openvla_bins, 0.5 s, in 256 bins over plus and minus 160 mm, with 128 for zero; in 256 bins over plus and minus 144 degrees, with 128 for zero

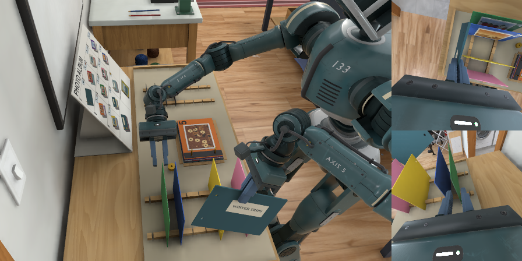R -104 91 1004, 12 94 -33, -99 7 -16, 20. L 109 150 785, -40 77 50, -16 -59 79, 3. Base. Camera 884, 5 -72 -70

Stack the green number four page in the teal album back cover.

129 140 125 128 128 128 47 128 128 128 128 128 128 1 128 128 128
